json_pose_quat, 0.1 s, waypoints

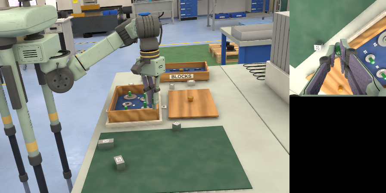R 631 -240 971, 1 0 -100, -76 64 -1, 9. Base. Camera 654 -1160 1357, -5 92 -38, 100 3 -8
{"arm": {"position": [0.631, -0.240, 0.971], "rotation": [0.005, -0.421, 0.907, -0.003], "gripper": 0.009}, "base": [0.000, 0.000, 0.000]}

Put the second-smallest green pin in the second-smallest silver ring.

{"arm": {"position": [0.589, -0.176, 0.978], "rotation": [0.001, -0.421, 0.907, 0.000], "gripper": 0.008}}
